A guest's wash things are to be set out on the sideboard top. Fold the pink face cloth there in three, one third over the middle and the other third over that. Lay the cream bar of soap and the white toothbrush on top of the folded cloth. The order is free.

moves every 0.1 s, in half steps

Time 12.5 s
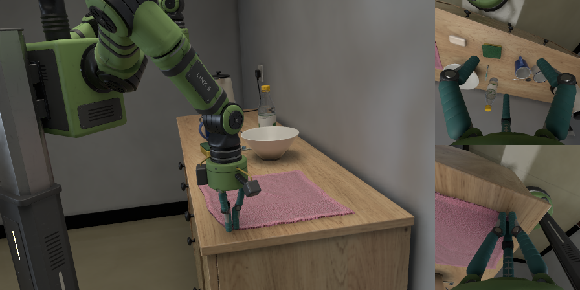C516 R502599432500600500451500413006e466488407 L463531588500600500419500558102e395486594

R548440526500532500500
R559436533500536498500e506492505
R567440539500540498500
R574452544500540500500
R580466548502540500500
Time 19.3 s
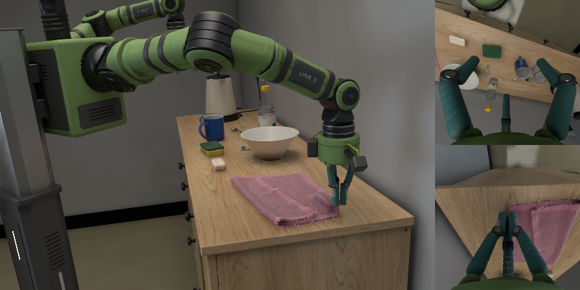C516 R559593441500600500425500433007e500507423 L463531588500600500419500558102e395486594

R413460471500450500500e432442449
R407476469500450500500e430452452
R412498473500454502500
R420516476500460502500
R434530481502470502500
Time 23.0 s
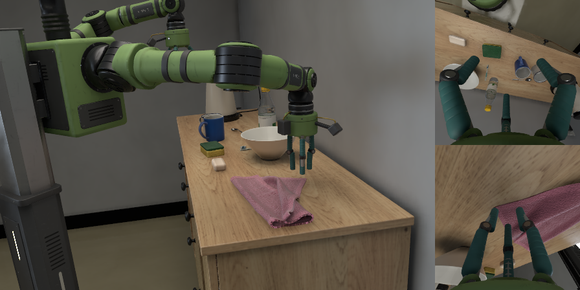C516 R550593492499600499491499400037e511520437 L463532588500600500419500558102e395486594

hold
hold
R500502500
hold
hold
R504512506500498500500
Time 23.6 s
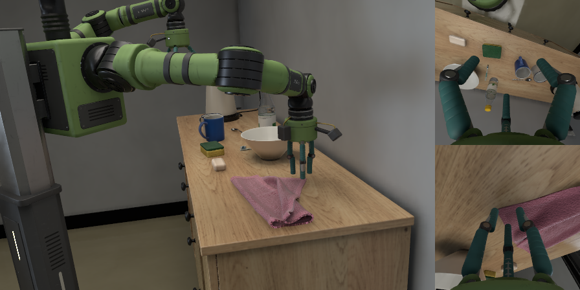C516 R550596493500600500492500400037e511521438 L463532588500600500419500558102e395486594

R507524511500496500500
R507530513
R505530510500496500491
R500520504
R496512500500500500483
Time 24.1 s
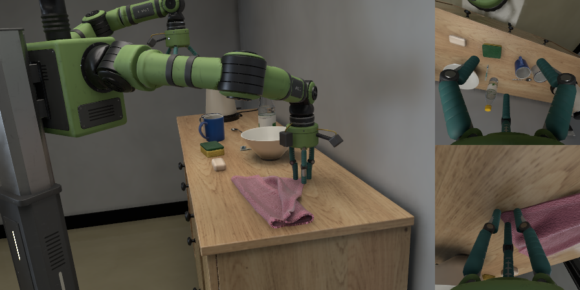C516 R551600495500600500494500400025e512524440 L463532588500600500419500558102e395486594

hold
R496504496500500500490
R496504496
R494504495500500500495
R494504495500500500495
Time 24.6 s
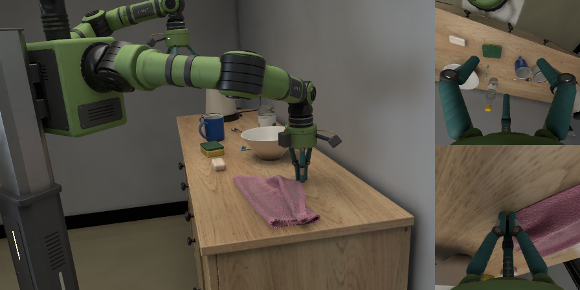C516 R550600495500600500494500400007e512524440 L463532588500600500419500558102e395486594

R494504495
hold
hold
R498504498
R498504498498500500500
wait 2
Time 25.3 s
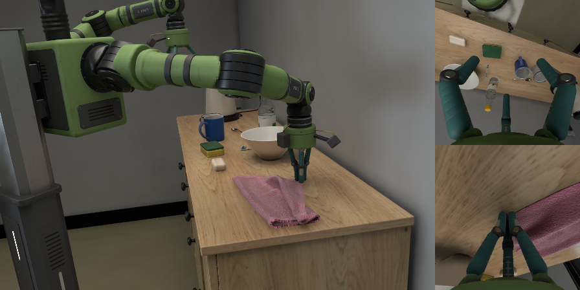C516 R549601494500600500494500400007e512523439 L463531588500600500419500558102e395486594

hold
R484488499500508500500
R468470499500516500500
R448448498500526500500
R432436500500532500500
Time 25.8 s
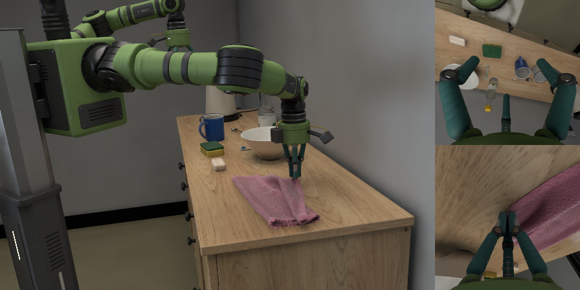C516 R545596494500600500485500401007e511521437 L463532588500600500419500558102e395486594

R416436499500534502500
R404448500500534502500
R396470500500532502500
R392490503500530502500
R396512506500528502500
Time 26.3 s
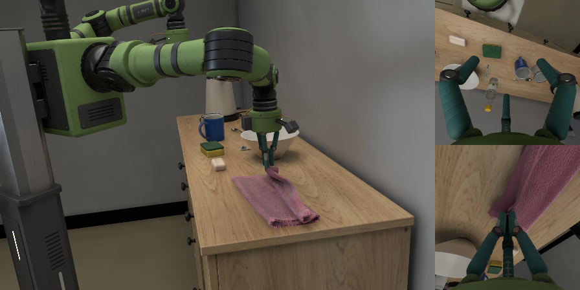C516 R525588494500600500464500407006e507513430 L463531588500600500419500558102e395486594

R406526508500526502500
R422536508500520502500
R439538509500514500500
R450538508500508500500
R462534507500506500500
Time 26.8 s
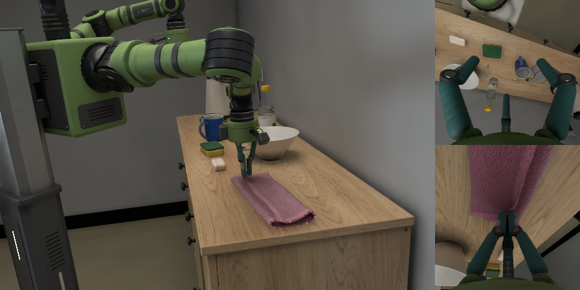C516 R512595496500600500453500412006e507513430 L463532588500600500419500558102e395486594

R474524504
hold
hold
hold
hold
R500500500500500500531
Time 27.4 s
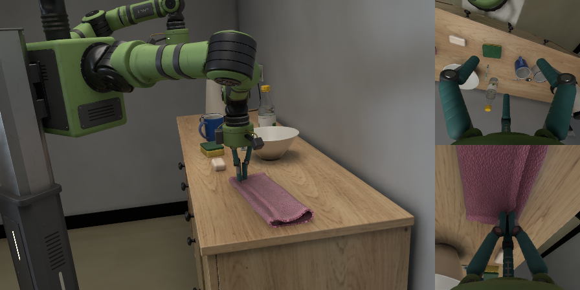C516 R509597496500600500452500412006e507515431 L463531588500600500419500558102e395486594

hold
hold
hold
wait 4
R500488502
R500470502500502500500
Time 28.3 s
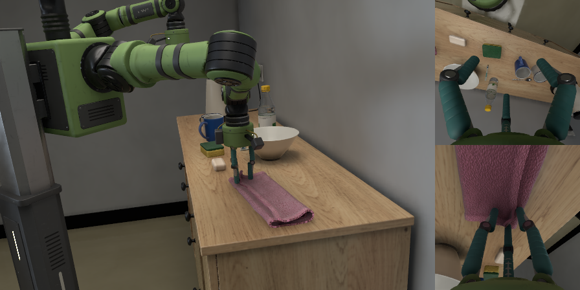C516 R509597496500600500452500412038e507515431 L463532588500600500419500558102e395486594

R498442504500504500500
R496416506500508500500
R495398512500510500500
R490388521500514500500
R485402533500522502509
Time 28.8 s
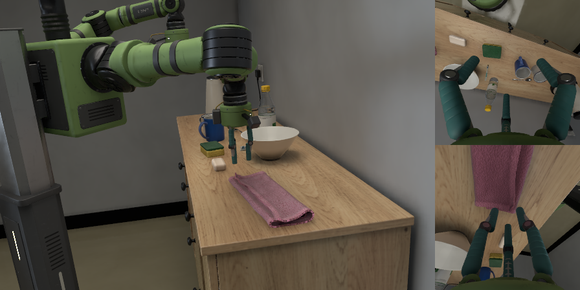C516 R508581498500600500448500415038e506511429 L463531588500600500419500558102e395486594

R479430544500532502500
R476460556500542502517
R473484564500546500500
R470494571500548500525e543558581
R468500573500548500500e537558589
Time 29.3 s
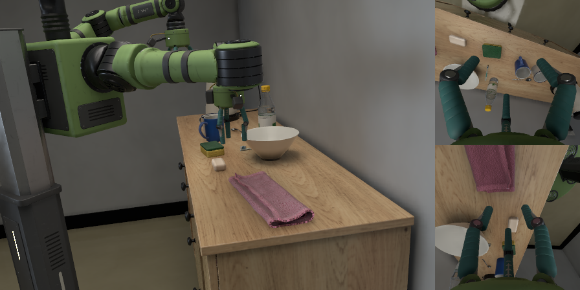C516 R504572508500600500428500431063e512520439 L463532588500600500419500558102e395486594

R468500573500550500508e533550590
R468500573500550500500
R468500573500550500508
R468502573500550500500
R469506569500548500508
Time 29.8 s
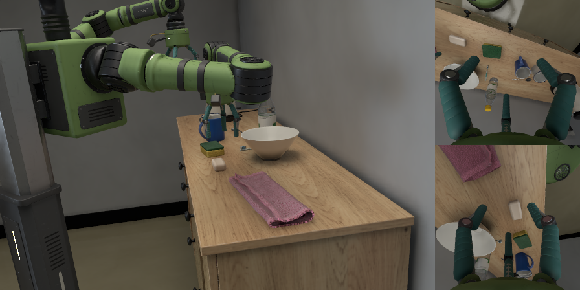C516 R498572521500600500410500456078e517529457 L463531588500600500419500558102e395486594

R471516565500548500500
R476536556502540500500
R480564548
R485582535
R488582525
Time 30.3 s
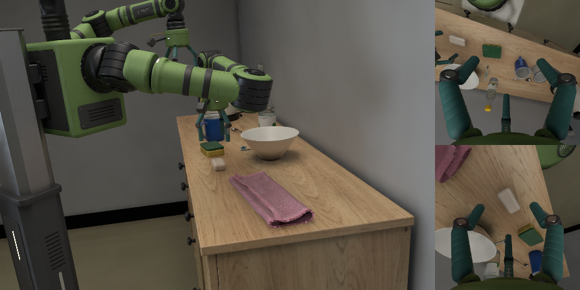C516 R493578533500600500402500481086e518537469 L463531588500600500419500558102e395486594

R493564513
R496538506500500500500
hold
hold
hold
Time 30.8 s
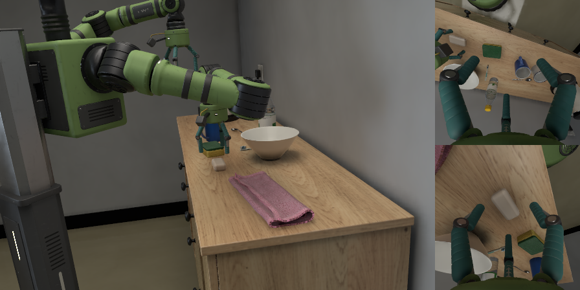C516 R492588536500600500402500482086e517540470 L463531588500600500419500558102e395486594

hold
R506516498500504500500
R511532493500508500500
R513548493500510500500
R511554493
R506552498
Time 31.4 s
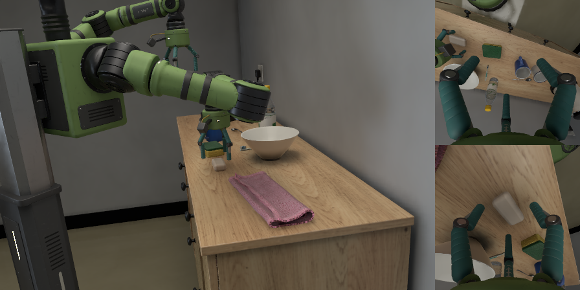C516 R494594535500600500401500486086e516542468 L463532588500600500419500558102e395486594

R502548500
R500532500
hold
hold
R500502500500500500479
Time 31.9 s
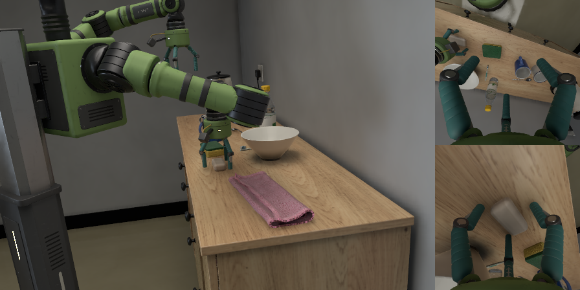C516 R494600535500600500401500487086e515544468 L463532588500600500419500558102e395486594

hold
hold
hold
R500500500500500500478
hold
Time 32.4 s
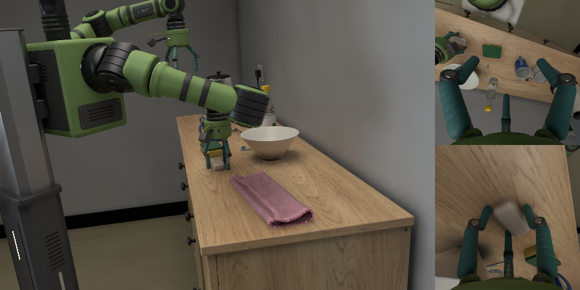C516 R494601535500600500401500487055e515544468 L463532588500600500419500558102e395486594

R498500500
hold
hold
R500500500500500500493
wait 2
R500478498500498500500
R502454498500496500500
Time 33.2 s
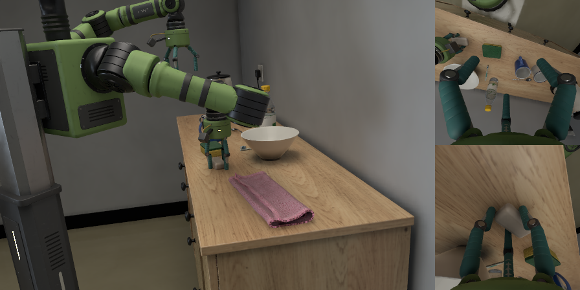C516 R494600534500600500401500486049e515544468 L463532588500600500419500558102e395486594

R504420496500494500500
R504398494500492500500
R507378487500492500500
R514372475500490500500
R532396445500490500500
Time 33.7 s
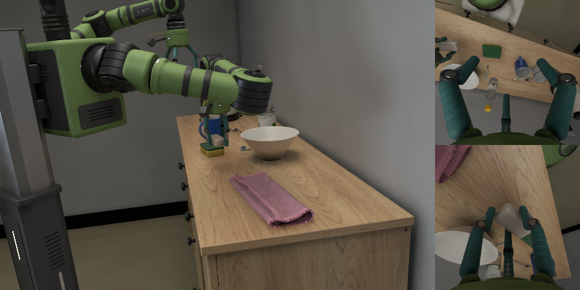C516 R495579532500600501402500481049e517537467 L463532588500600500419500558102e395486594

R551430414498492500500
R565466386498494500500
R572486374498494500500
R574496372500494500500
R574500372
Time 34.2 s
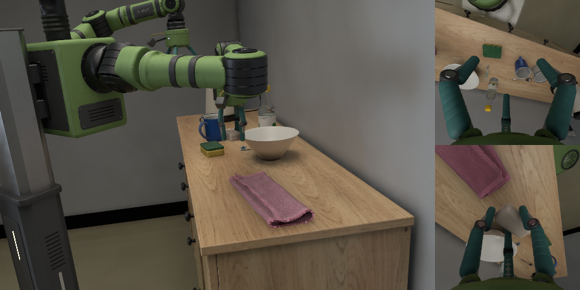C516 R508572510500600500403500476049e514523444 L463532588500600500419500558102e395487594

R574506374500496498500
R570520378500496498500
R558552401
R542584428
R525598458498498500500
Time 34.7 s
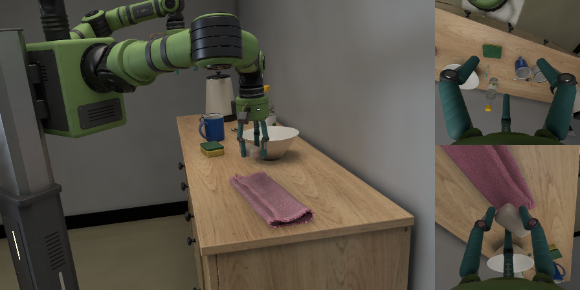C516 R520581490500600501403500474049e502507425 L463531588500600500419500558102e395486594

R514594477
R507574489
R502556494
R500542498
R498534498
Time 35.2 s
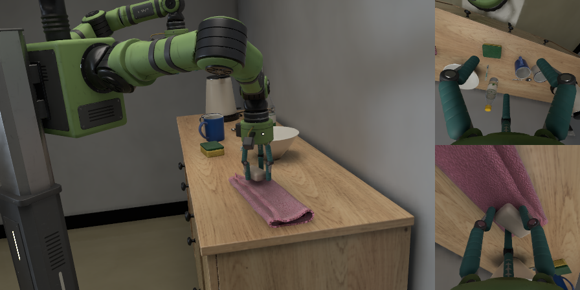C516 R521594488500600500404500474049e503509427 L463531588500600500419500558102e395486594

R500524500
R500512500
hold
hold
hold
R500500500500500500519
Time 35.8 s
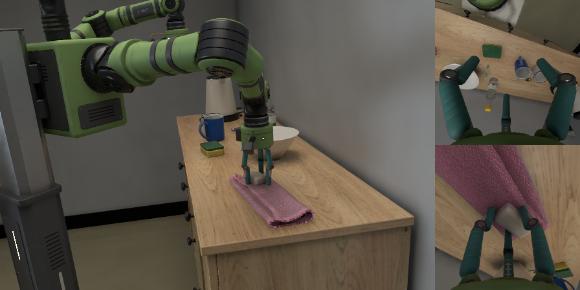C516 R521597488500600500404500474049e504510427 L463531588500600500419500558102e395486594

hold
hold
hold
hold
R500498500
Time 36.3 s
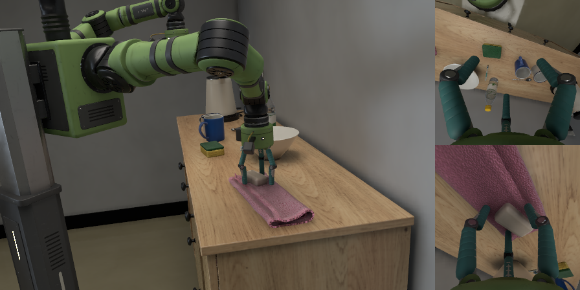C516 R521597488500600500404500474068e504510427 L463532588500600500419500558102e395486594

R500486502
R498466504
R499440512
R496414522e493496491
R492408549500496500497
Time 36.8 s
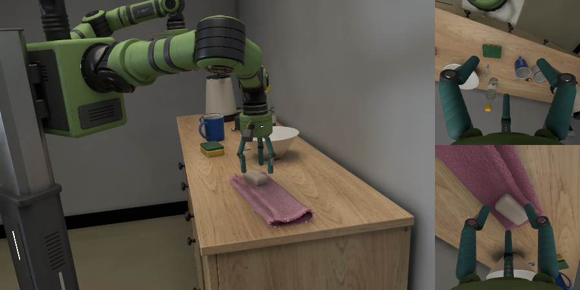C516 R521589489500600500404500474068e503508426 L463531588500600500419500558102e395486594

R485418582500490500500
R479438614500484500496
R475452636500482500500
R476462644500482500500
R474466649500482500497
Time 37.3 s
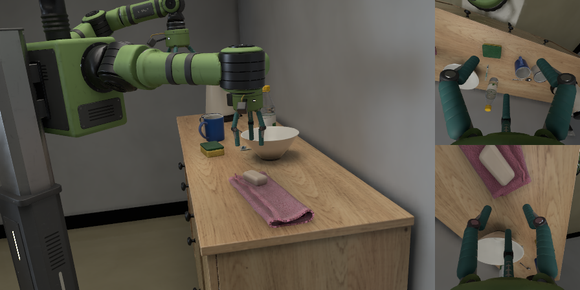C516 R517575513500600500407500464061e512521440 L463532588500600500419500558102e395486594

R474470647500480500495
R476474648500478500500
R478482648498478500500e519530663
R480488650496478500500e509502664
R482494652496478498495e499480661
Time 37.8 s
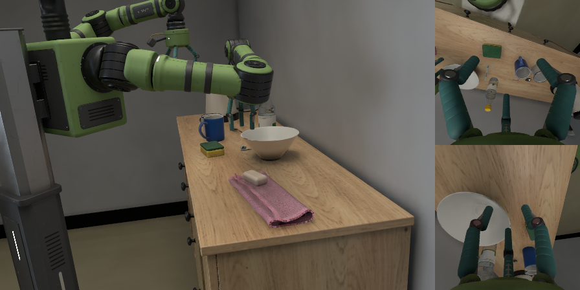C516 R513572539499600499412499452058e519531472 L463532588500600500419500558102e395486594

R486496652494476498500e489464655
R488502649494476498500e474466655
R490506649494476498500e460470652
R491522639496480498497e449488641
R496548621496484498500
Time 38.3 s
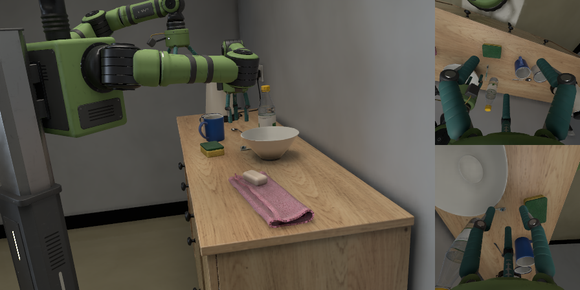C516 R510572571500600493421496438050e514526503 L463532588500600500419500558102e395486594

R499568590
R501576562498494498500
R503564536500498498500
hold
R502520506
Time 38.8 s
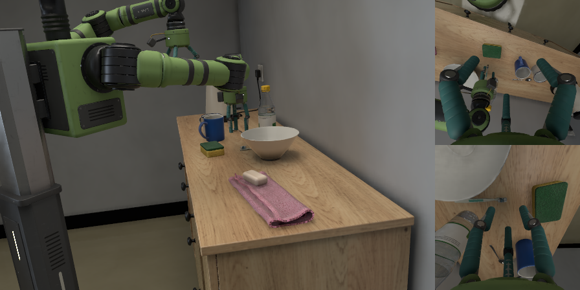C516 R510584581501600491423495436050e506529516 L463532588500600500419500558102e395486594

hold
hold
hold
R512512499
R524522496
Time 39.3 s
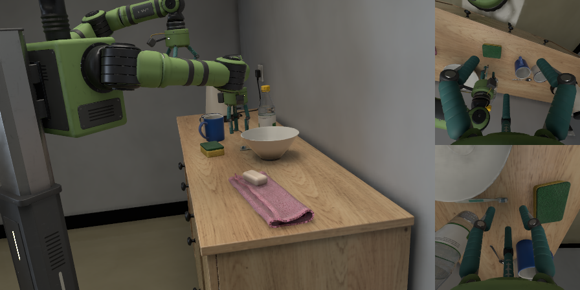C516 R511585581502600492423496436050e506530516 L463531588500600500419500558102e395486594

R538534495
R544542492
R548546492
R546546492
R542546495
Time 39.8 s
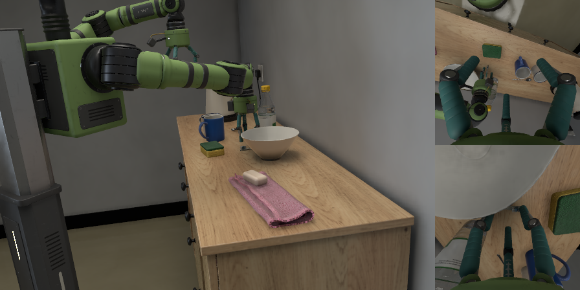C516 R519593580501600492423496436050e505532516 L463532588500600500419500558102e395486594

R534544495502500500500
R524544496
R518538497502500500475
R510526497
R506516500500500500460
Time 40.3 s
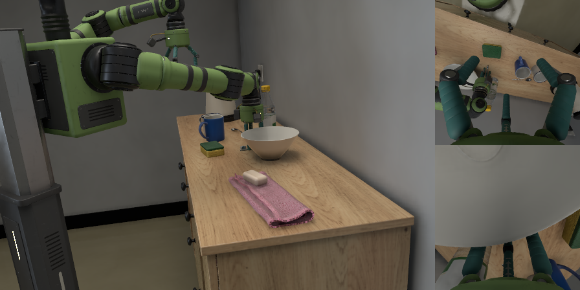C516 R524601579501600492423496436022e504536517 L463532588500600500419500558102e395486594

R502504504500500500466
R500502504
hold
hold
hold
R496482502
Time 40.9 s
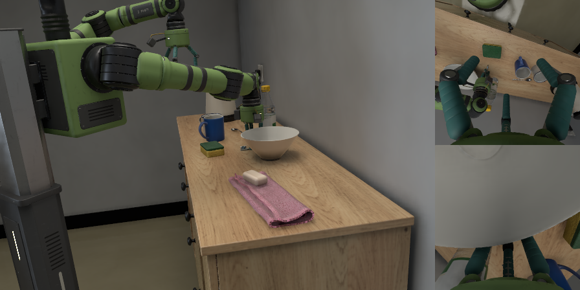C516 R524601580501600493423496436017e503536518 L463531588500600500419500558102e395486594

R490460503
R486426505
R480400504500502500500
R478378504500504500500e516444495
R478370498500508500500e517436493
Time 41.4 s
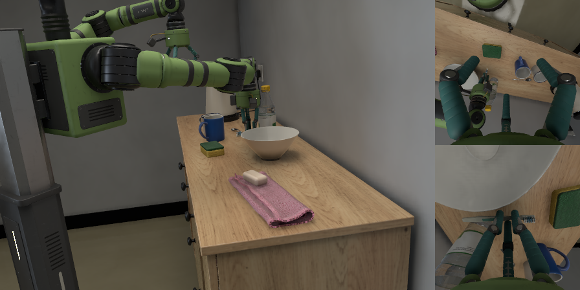C516 R520585581501600493423497437017e505530516 L463531588500600500419500558102e395486594

R482382477498516500500
R488406451498526500500
R496442422498538500500
R502470402500546502500
R507492387500550502500
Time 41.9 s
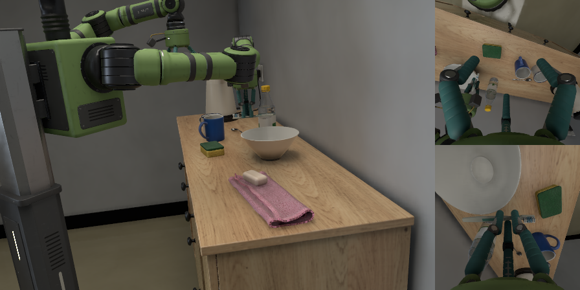C516 R519569569500600493411497454017e512523507 L463532588500600500419500558102e395486594

R506502381500550502500
R508504381498550502500
R506504381498552502500
R508504381498552502500
R508504381498552500500
